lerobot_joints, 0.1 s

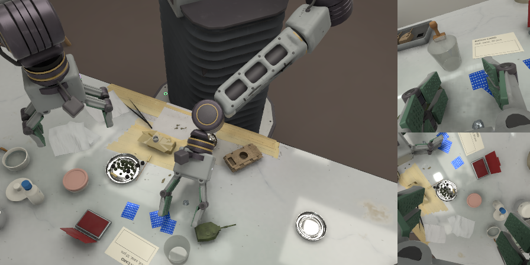R joints -15 114 20 97 113 -91 14, 507 -507 265, 0 0 -100, 0 -100 0, 112. L joints 86 -17 -115 60 -152 33 -93, 644 -355 34, 67 -55 -50, -64 -77 0, 66. Torso joints 218. Camera 976 -438 815, -55 21 -81, 36 93 0
{"right_j1.pos": -14.6, "right_j2.pos": 113.6, "right_j3.pos": 19.9, "right_j4.pos": 97.2, "right_j5.pos": 112.9, "right_j6.pos": -90.8, "right_j7.pos": 14.4, "right_grip.pos": 100, "left_j1.pos": 85.6, "left_j2.pos": -16.8, "left_j3.pos": -115.4, "left_j4.pos": 60.0, "left_j5.pos": -151.6, "left_j6.pos": 33.0, "left_j7.pos": -93.2, "left_grip.pos": 59, "t1.pos": 218.4}

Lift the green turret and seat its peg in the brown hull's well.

{"right_j1.pos": -14.7, "right_j2.pos": 113.6, "right_j3.pos": 20.0, "right_j4.pos": 97.2, "right_j5.pos": 113.0, "right_j6.pos": -90.8, "right_j7.pos": 14.4, "right_grip.pos": 100, "left_j1.pos": 85.6, "left_j2.pos": -18.2, "left_j3.pos": -115.8, "left_j4.pos": 56.3, "left_j5.pos": -149.1, "left_j6.pos": 30.9, "left_j7.pos": -95.4, "left_grip.pos": 59, "t1.pos": 218.4}
